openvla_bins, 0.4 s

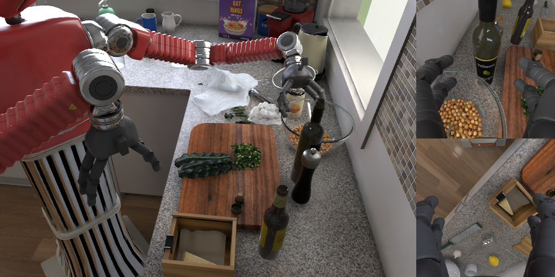R -180 80 703, -1 76 66, 78 -41 48, 126, tips 18 -74 147, 18 74 147, -18 74 147, -18 -74 147. L 291 -88 1040, 9 93 -37, -99 6 -8, 90, tips 18 53 146, 18 -53 147, -18 -53 147, -18 53 147. Camera 820, 1 -76 -65

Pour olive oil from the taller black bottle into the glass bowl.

128 128 128 128 128 128 255 128 128 128 128 128 128 128 128 128 128 128 128 133 164 114 126 129 129 159 128 125 128 128 133 128 128 133 128 128 123 128
